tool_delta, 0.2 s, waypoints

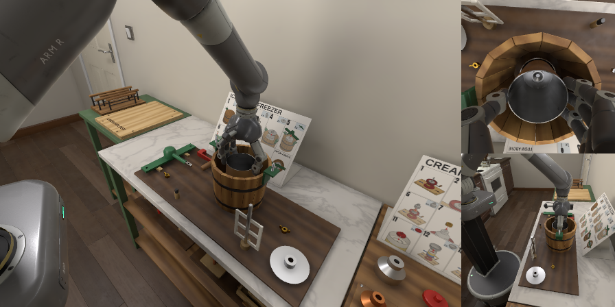R 56 454 616, -1 100 0, -76 -1 65, 99, tips 0 -62 176, 30 51 178, 0 60 178, -30 51 178. Base. Camera 627, 2 56 83, 100 -4 0

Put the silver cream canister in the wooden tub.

R500500500500500500485t500517500i500492500m500488500r500493500 B500500500
